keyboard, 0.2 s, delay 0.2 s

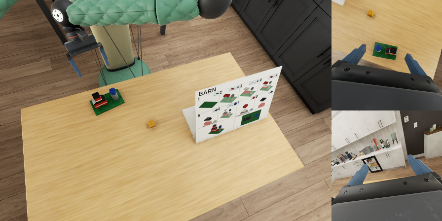R -386 181 215, 52 7 -85, -85 14 -51, 110. L -265 617 460, 29 82 -49, -87 0 -50, 110. Camera 857, 6 91 40, 100 -6 0

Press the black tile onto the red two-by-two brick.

-
